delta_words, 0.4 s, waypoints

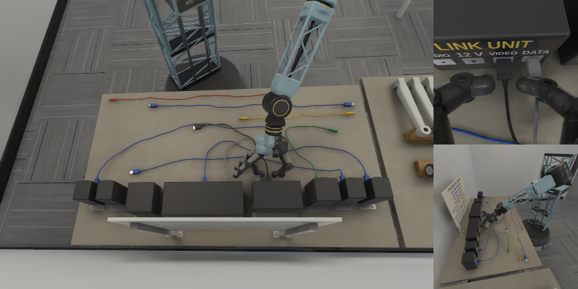R 130 933 246, -7 71 -70, -99 0 10, 24, tips 0 -25 158, 30 121 160, 0 22 160, -30 119 162. Base. Camera 976, -7 92 38, 100 7 0

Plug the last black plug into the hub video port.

R right 34 up 31 away 72 cw 1t500500500i500503498m500500500r500506495 B500500500
